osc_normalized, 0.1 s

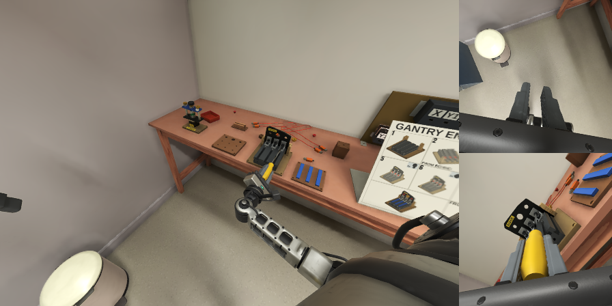R 454 -359 72, 56 -83 0, -58 -39 -71, 25. L 387 250 311, 38 0 -93, 0 -100 0, 18. Base. Camera 118 -35 537, 70 -31 -64, -41 -91 0

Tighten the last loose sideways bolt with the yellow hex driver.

[0.000, 0.000, 0.000, -0.157, 0.236, -0.001, 0.72, 0.000, 0.000, 0.000, 0.000, 0.000, 0.000, 0.67, 0.000, 0.000, 0.000]
